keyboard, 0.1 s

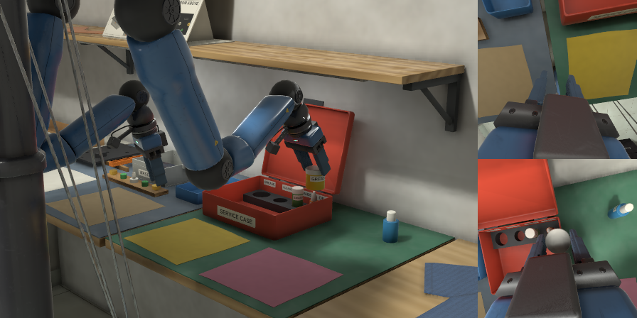R 191 488 1747, 37 86 35, 69 0 -73, 49. L -208 525 1778, 22 97 10, 40 0 -92, 40. Base. Camera 1425, 0 26 97, 100 0 0

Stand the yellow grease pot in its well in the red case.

R> a17 r3 w14 x6
